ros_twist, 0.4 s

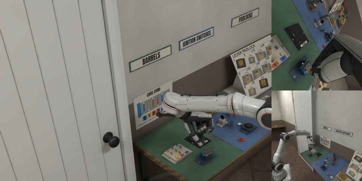R 535 143 100, -37 -10 -92, 42 -91 -7, 0, tips 21 55 176, 24 74 178, 9 62 95, -14 59 84, -30 57 76. Base. Camera -526 939 1144, 79 -36 -49, -45 -89 -8

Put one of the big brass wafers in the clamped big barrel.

twist: {linear: {x: -0.012, y: -0.017, z: -0.007}, angular: {x: -0.25, y: 0.11, z: -0.56}}
gripper: {position: 0.000}
thumb: {thumb_x: 0.000, thumb_y: 0.000, thumb_z: 0.000}
index: {index_x: 0.000, index_y: 0.000, index_z: 0.000}
middle: {middle_x: 0.000, middle_y: 0.000, middle_z: 0.000}
ring: {ring_x: 0.000, ring_y: 0.000, ring_z: 0.000}
little: {little_x: 0.000, little_y: 0.000, little_z: 0.000}
cmd_vel: {linear: {x: 0.000, y: 0.000}, angular: {z: 0.000}}
